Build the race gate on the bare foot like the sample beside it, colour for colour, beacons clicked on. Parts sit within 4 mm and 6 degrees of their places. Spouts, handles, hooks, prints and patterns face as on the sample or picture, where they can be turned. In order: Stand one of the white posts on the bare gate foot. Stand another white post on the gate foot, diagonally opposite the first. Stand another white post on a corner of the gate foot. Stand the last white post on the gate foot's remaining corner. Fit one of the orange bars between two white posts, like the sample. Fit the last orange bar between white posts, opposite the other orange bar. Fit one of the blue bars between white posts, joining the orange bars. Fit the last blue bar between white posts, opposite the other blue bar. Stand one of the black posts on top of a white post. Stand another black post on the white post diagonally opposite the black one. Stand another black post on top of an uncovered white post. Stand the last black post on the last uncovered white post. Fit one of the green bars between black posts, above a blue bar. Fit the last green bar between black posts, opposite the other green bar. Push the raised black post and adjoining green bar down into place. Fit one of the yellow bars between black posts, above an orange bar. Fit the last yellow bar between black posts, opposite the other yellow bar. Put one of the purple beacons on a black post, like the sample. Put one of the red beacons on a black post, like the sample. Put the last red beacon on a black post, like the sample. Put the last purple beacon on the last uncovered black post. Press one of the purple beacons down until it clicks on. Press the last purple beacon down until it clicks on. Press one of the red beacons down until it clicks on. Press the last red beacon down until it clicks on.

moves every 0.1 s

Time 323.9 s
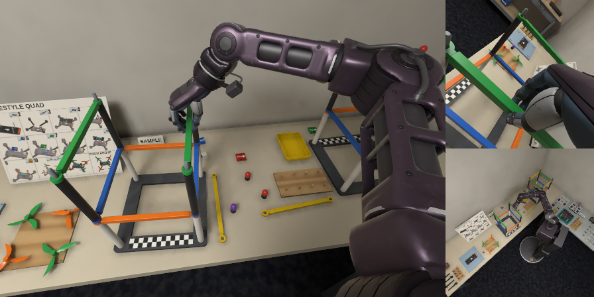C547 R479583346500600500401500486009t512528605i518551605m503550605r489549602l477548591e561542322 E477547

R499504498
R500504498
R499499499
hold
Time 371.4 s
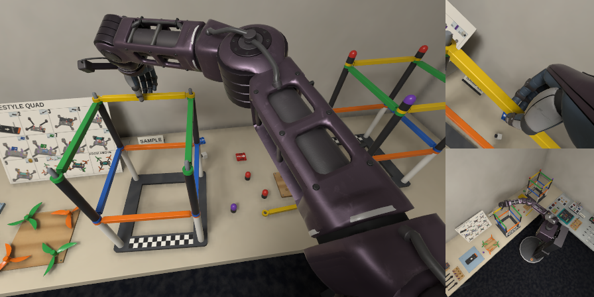C547 R445582377501600499483501598009t513528604i518550605m504549605r490548602l476548591e509535322 E477547

R499499498
hold
hold
hold
hold
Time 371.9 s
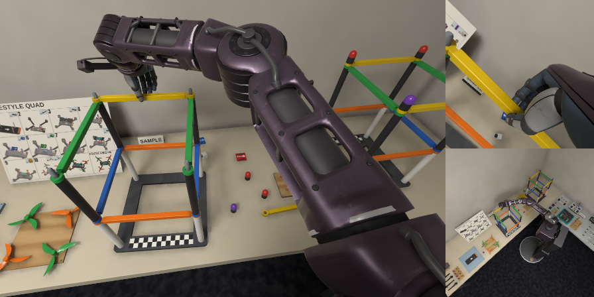C547 R445582377501600499483501598009t513528604i518550605m504549605r490548602l476548591e509535322 E477547

hold
R500499499t499510497i500494498m500497499
R500498499t500504499i500497500m500499500r500499500
R500497499t500499500i500501500m500501500r500501500l500501500
Rt500497500i500503500m500503500r500503500l500503500
Rt500496500i500505500m500505500r500505500l500505500
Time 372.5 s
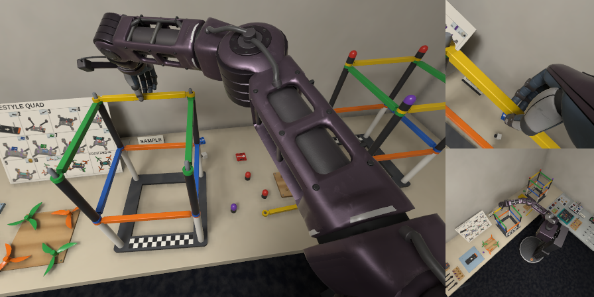C547 R445581377501600499483501598013t513526605i518552606m504551605r489549602l476549591e509535322 E477547

R499497498t500492500i500509500m500509500r500510500l499509500
R499492498t499494500i500506500r500509500l499509501
R499487498l500508500
R500482498l501505500
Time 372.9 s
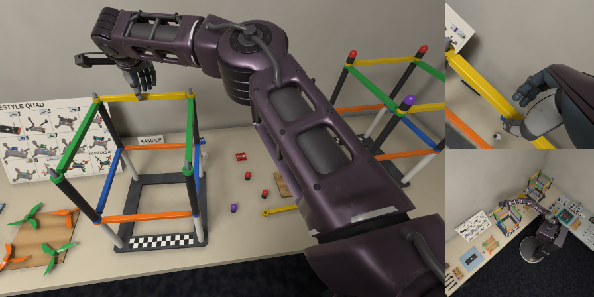C547 R445579377501600499483501598027t513519604i518559606m504559605r489559602l475559592e509534321 E477547

R500479498
R500478499
R499480499
R499488499
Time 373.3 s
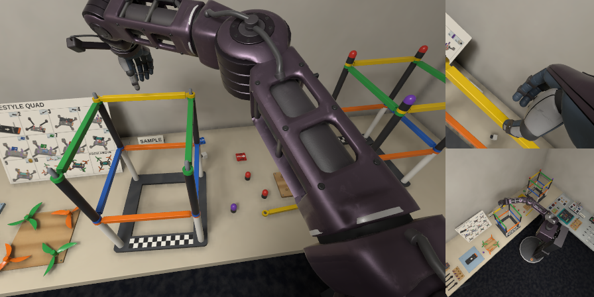C547 R445571377501600499483501598028t512519604i518559606m504560605r489560602l477561592e508530320 E477547

R499495498
hold
hold
B500499500
B497491500
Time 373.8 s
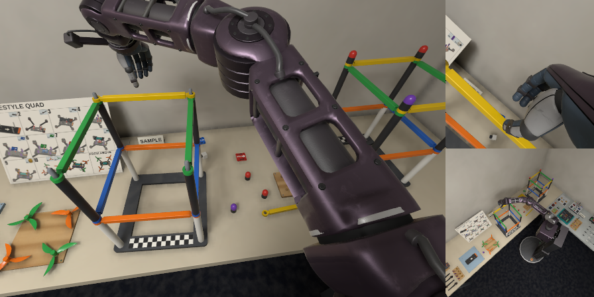C547 R445570377501600499483501598028t512519604i518559606m504560605r489560602l477561592e508530320 E477547

B493478499
B490466498
B489463498
B491469498
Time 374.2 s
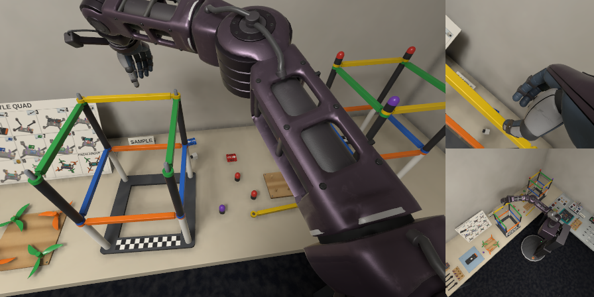C547 R445570377501600499483501599028t512519604i518559606m504560605r489560602l477561592e508530320 E477547

B495485499
hold
hold
hold
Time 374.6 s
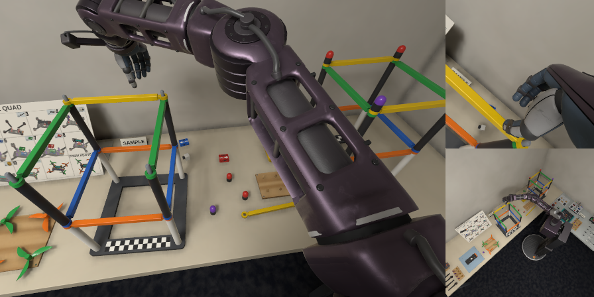C547 R444570377501600499482501598028t512519604i518559606m504560605r489560602l477561592e507530320 E477547

hold
hold
hold
hold
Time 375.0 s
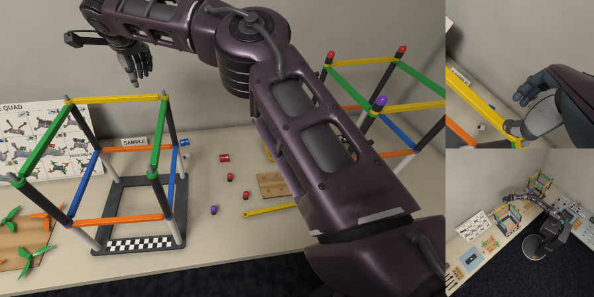C547 R445570377501600499483501598028t512519604i518559606m504560605r489560602l477561592e507530320 E477547

hold
R510500497
R524500496
R541500494e547485507
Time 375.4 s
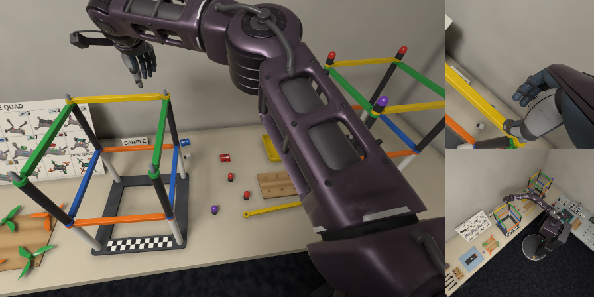C547 R447570377501600500483501598028t512519604i518559606m504560605r489560602l477561592e514529321 E477547

R550501492e555484505
R556505489e561488503
R556511488500499500500e561497501
R553520487
